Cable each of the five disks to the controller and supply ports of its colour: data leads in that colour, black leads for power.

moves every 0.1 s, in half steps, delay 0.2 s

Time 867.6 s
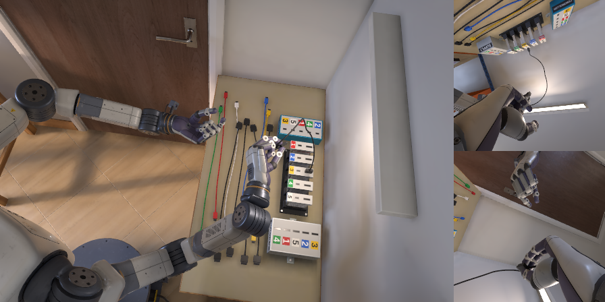C566 R546713344581517557447480582003t515535624i523554625m506552625r490543556l478542551e472768278 L500719373566426509432445547011t515471624i515435626m506456574r490460566l479461559e372715380

R551566454474550516500e484506508 L486516497
R545568457472548522500t500524490e490500519 L487516499
R539566461470546527500e497492525 L487514499
R536564465469544531500t503526489i497485494m499487493e507484529 L487516499
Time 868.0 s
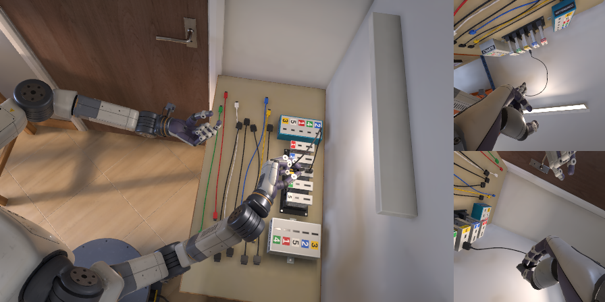C566 R558726333593528523479493597003t515535624i523554625m506552625r490543556l478542551e468770279 L497722373566426509432445547011t515471624i515435626m506456574r490460566l479461559e370717381

R534566465468542534500e513478529 L487516499
R532566466468542534500e518474530 L487516499
R530564467469540536500 L486514497
R526562468471536535500 L488514496
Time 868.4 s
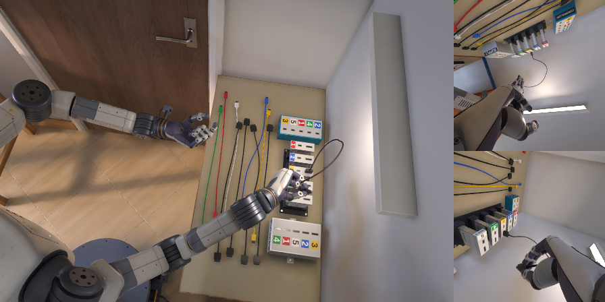C566 R565740324586549487508513599003t516534624i523553625m509552625r490543556l478542551e470766285 L495725373566426509432445547011t515471624i515435626m506456574r490460566l479461559e368719382

R521554472476530531500 L489512498
R518546476480526525500 L491510499
R513534484486520518500 L494508500
R508522488490512513500 L496504500
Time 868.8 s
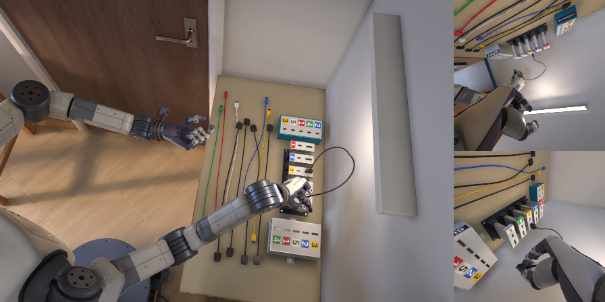C566 R569753316567561458525534590003t516534624i522553625m509552625r490543556l478542551e476760288 L492728372566426509432445547011t515471624i515435626m506456574r490460566l479461559e366720382

R504512494495506508500
hold
R498500501
hold
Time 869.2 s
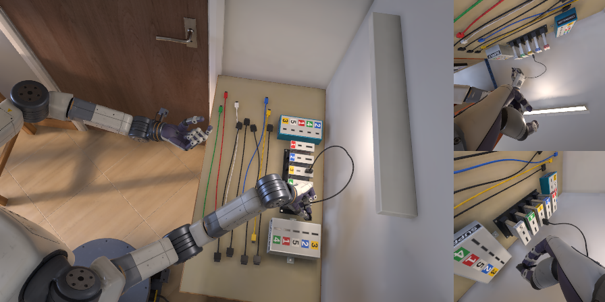C566 R571757314558564449529542586003t516534624i522553625m509552625r490543556l478542551e478758289 L491729372566426509432445547011t515471624i515435626m506456574r490460566l479461559e365721382

hold
hold
R509504495507498506500
R516510487516496513500
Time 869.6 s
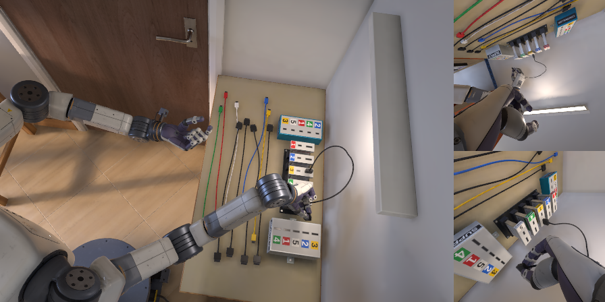C566 R570757314558564449529542586003t516534624i522553625m509552625r490543556l478542551e478758289 L491728372566426509432445547011t515471624i515435626m506456574r490460566l479461559e365720382

R524514480525494520500
R527520476532492526500
R534524472536490531500
R538528470539490534500e547458488
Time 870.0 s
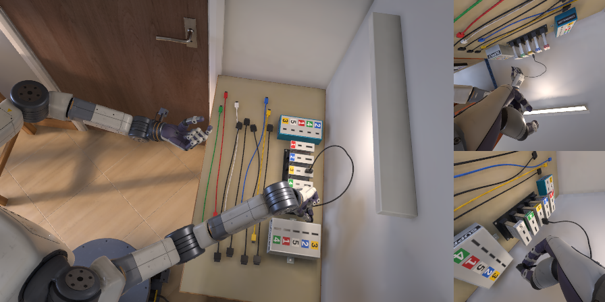C566 R573760312552575459522534591003t516534624i522553625m509552625r490543556l478542551e482755288 L491728372566426509432445547011t515471624i515435626m506456574r490460566l479461559e365720382

R538532470539490534500
R536536471538490532500 L500502500
R530536473532492528500
R524536480526494522500
